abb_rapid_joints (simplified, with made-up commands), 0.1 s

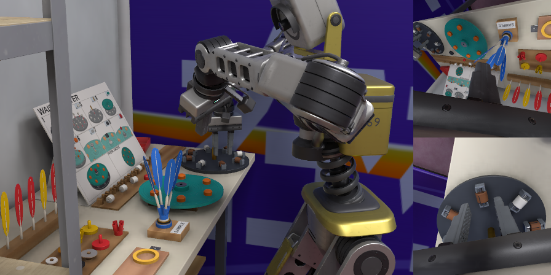R joints 56 119 -85 135 -97 60 -82, 189 -431 69, 0 0 -100, 98 18 0, 36. L joints 128 63 -105 132 -54 59 -164, 310 99 291, 6 -57 -82, 77 55 -33, 0. Torso joints 394. Base. Camera 416 1164 582, -10 -95 -28, -99 11 1
T_ROB_R: MoveAbsJ [55.5,119.3,-85.1,135.2,-96.9,60.2,-81.7], v10, fine, tool0;
T_ROB_R: g_MoveTo 35.8;
T_ROB_L: MoveAbsJ [128.4,62.6,-105.1,132.4,-53.7,59.4,-163.8], v10, fine, tool0;
T_ROB_L: g_MoveTo 0.0;
Set_torso [394.2];
Set_base [0.0,0.0,0.0];

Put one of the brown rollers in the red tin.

T_ROB_R: MoveAbsJ [54.7,117.8,-86.7,134.6,-99.0,58.5,-80.4], v80, fine, tool0;
T_ROB_R: g_MoveTo 29.8;
T_ROB_L: MoveAbsJ [128.4,62.5,-105.1,132.3,-53.7,59.4,-163.8], v10, fine, tool0;
